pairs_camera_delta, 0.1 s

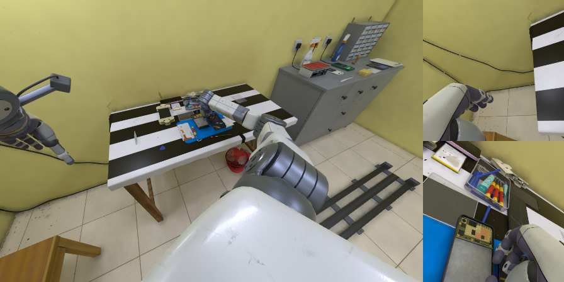R -45 -140 890, 2 69 72, -10 -72 69, 8, tips 17 30 106, 18 64 108, 7 44 74, -9 40 64, -22 39 59. L -401 24 371, 0 69 72, 82 41 -40, 96, tips 15 12 123, 21 -106 124, 4 -106 125, -13 -107 122, -28 -104 102. Base. Camera 569, 0 -69 -72

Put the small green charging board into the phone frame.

R: position x=+24 y=+19 z=-15 rotation rx=+0.0 ry=+7.0 rz=+6.4 grip=-1 thumb thumb_x=+0 thumb_y=+1 thumb_z=+0 index index_x=-1 index_y=-1 index_z=+0 middle middle_x=+0 middle_y=+0 middle_z=-1 ring ring_x=+0 ring_y=+0 ring_z=+1 little little_x=+0 little_y=+0 little_z=+0 | L: position x=+0 y=+0 z=+0 | base forward=+0 left=+0 turn_left=+0.0
